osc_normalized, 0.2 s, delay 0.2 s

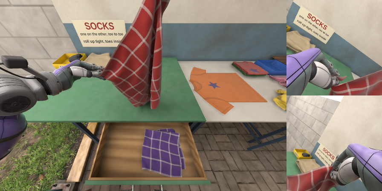R 498 -50 1290, 34 33 -88, 74 49 47, 0, tips 16 48 121, 23 56 125, 4 54 125, -13 49 122. L 472 144 1079, 30 -89 -34, -95 -32 0, 0, tips 15 -43 124, 22 -52 126, 4 -47 126, -13 -47 122. Base. Head 0 48. Camera 174 0 1281, 67 0 -74, 0 -100 0

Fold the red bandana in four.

[0.000, 0.000, 0.003, 0.003, 0.002, 0.001, 1.00, 0.000, 0.000, 0.000, 0.000, 0.000, 0.000, 0.000, 0.000, 0.000, 0.000, 0.000, 0.000, 0.033, -0.128, -0.092, -0.002, 0.001, 0.068, 1.00, 0.000, 0.000, 0.000, 0.000, 0.000, 0.000, 0.000, 0.000, 0.000, 0.000, 0.000, 0.000, 0.000, 0.000, 0.000, 0.000, 0.000]
